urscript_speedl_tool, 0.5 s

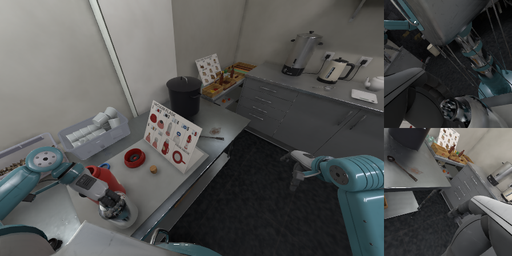R 358 453 242, 0 100 0, 25 0 97, 96, tips 15 -12 123, 21 106 124, 4 106 125. L -302 502 162, 0 100 0, -97 0 25, 40, tips 15 -18 124, 21 -73 126, 4 -74 126. Base. Head 14 43. Camera 739, 0 68 73, 100 0 0

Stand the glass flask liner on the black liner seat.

speedl(in_tool([0.000, 0.000, 0.000, 0.00, 0.00, 0.00]), a=5) # right
rq_move(0) # right
set_thumb([0.000, 0.000, 0.000]) # right
set_index([0.000, 0.000, 0.000]) # right
set_middle([0.000, 0.000, 0.000]) # right
speedl(in_tool([-0.002, 0.000, -0.016, 0.00, 0.00, -0.02]), a=5) # left
rq_move(194) # left
set_thumb([0.001, -0.021, -0.004]) # left
set_index([-0.001, 0.012, -0.004]) # left
set_middle([0.000, 0.010, -0.002]) # left
set_base([0.000, 0.000, 0.000])
set_head([0.00, 0.00])
